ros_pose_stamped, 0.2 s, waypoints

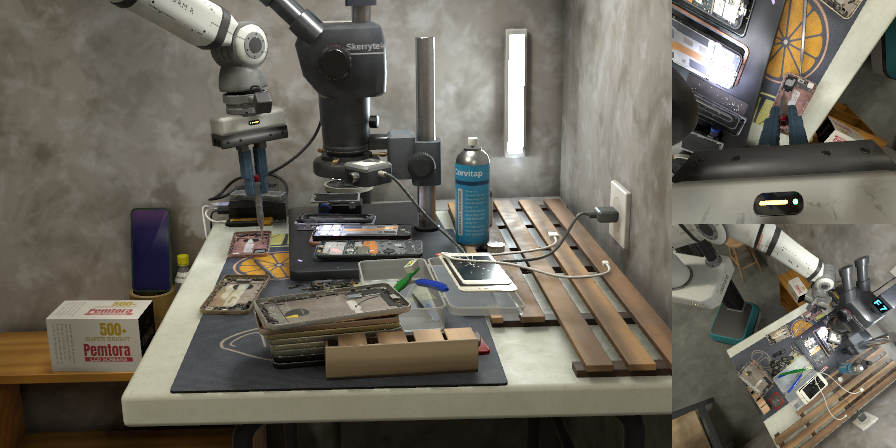R 65 728 107, 4 4 -100, -28 -96 -5, 10. Camera 1230 -196 450, -70 66 -27, 69 72 -4
pose: {position: {x: 0.0655, y: 0.7278, z: 0.1070}, orientation: {x: -0.990, y: 0.140, z: -0.017, w: 0.024}}
gripper: {position: 0.0097}

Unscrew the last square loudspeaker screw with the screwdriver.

pose: {position: {x: 0.0663, y: 0.7291, z: 0.1067}, orientation: {x: -0.924, y: 0.380, z: -0.010, w: 0.028}}
gripper: {position: 0.0006}
